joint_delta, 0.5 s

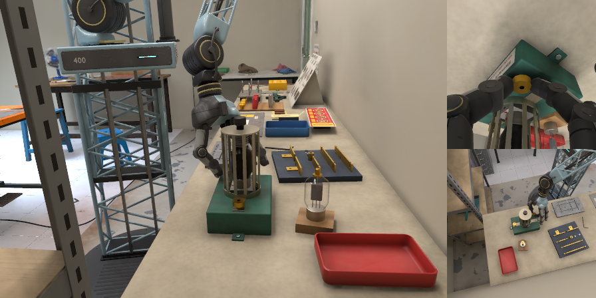R joints -80 60 -44 129 -56 -30 5, 504 341 78, 32 12 -94, -35 94 0, 18, tips 0 -21 175, 30 95 176, 0 20 178, -30 94 176. Torso joints 661. Base. Camera 1281 264 380, -95 9 -31, 11 99 -5

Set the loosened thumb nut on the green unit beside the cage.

R501507502499507497497504t500498500i500501500m500502500r500500500 B500500500
